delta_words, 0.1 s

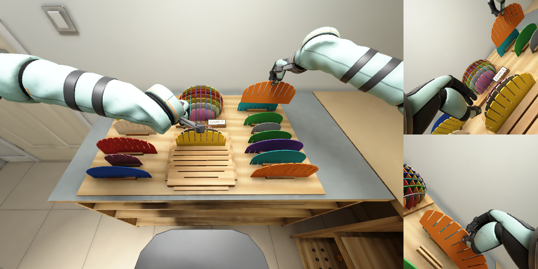R 273 316 503, 0 99 12, 0 -12 99, 0, tips 15 36 102, 20 45 102, 4 45 101. L -54 347 326, 2 99 14, -11 14 -98, 11, tips 12 -27 105, 18 -51 105, 3 -50 106. Base. Head 0 45. Camera 1370, 0 78 62, 100 0 0

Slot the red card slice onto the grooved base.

R left 27 up 42 near 18 ccw 1 open 1t501513493i498493497m500494497 L left 64 down 5 near 7 tipnear 1 ccw 2 close 1t500499500m500500500 B500500500 E500500
